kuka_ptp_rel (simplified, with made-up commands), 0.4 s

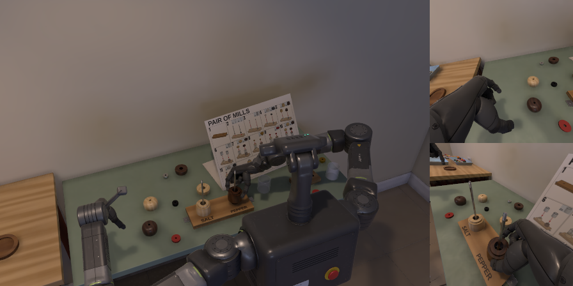R joints 103 39 -99 118 -103 39 -119, 423 23 76, -27 40 -88, 83 56 0, 33, tips 15 12 124, 15 76 125, 6 45 63, -10 43 56, -22 42 51. L joints 92 110 -68 115 102 -62 30, 373 474 174, 11 -37 -92, -96 -30 0, 47, tips 15 -4 124, 15 -89 125, 7 -43 74, -10 -40 66, -21 -39 59. Torso joints 203. Base. Camera -531 452 1164, 73 -27 -63, -36 -93 -2

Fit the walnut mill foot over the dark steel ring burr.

R: PTP_REL {A1 -0.40, A2 -0.01, A3 -0.16, A4 0.14, A5 -0.77, A6 -0.17, A7 0.39}
R: GRIP(18.2)
L: GRIP(47.1)
